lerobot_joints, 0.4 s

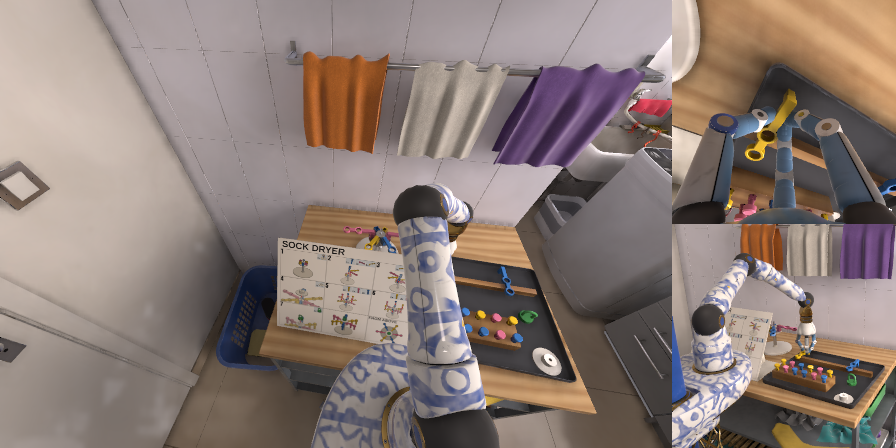R joints -17 61 -43 89 51 52 46, 568 -101 39, 0 1 -100, -3 -100 -1, 6, tips 0 -19 146, 6 4 146, -5 4 146. Torso joints 595. Base. Camera 18 164 797, 66 11 -74, 17 -99 0
{"j1.pos": -16.9, "j2.pos": 60.7, "j3.pos": -43.2, "j4.pos": 89.4, "j5.pos": 50.6, "j6.pos": 51.5, "j7.pos": 46.4, "grip.pos": 4, "thumb_x.pos": 0.0, "thumb_y.pos": -18.8, "thumb_z.pos": 145.9, "index_x.pos": 5.9, "index_y.pos": 3.9, "index_z.pos": 145.7, "middle_x.pos": -5.2, "middle_y.pos": 3.7, "middle_z.pos": 145.7, "t1.pos": 594.5, "forward.pos": 0.0, "left.pos": 0.0, "turn_left.pos": 0.0}

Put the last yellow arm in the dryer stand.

{"j1.pos": -18.4, "j2.pos": 56.2, "j3.pos": -45.9, "j4.pos": 89.9, "j5.pos": 47.2, "j6.pos": 55.3, "j7.pos": 48.3, "grip.pos": 3, "thumb_x.pos": 0.0, "thumb_y.pos": -4.0, "thumb_z.pos": 138.4, "index_x.pos": -10.3, "index_y.pos": -6.6, "index_z.pos": 133.6, "middle_x.pos": 10.9, "middle_y.pos": -6.9, "middle_z.pos": 133.6, "t1.pos": 594.6, "forward.pos": 0.0, "left.pos": 0.0, "turn_left.pos": 0.0}
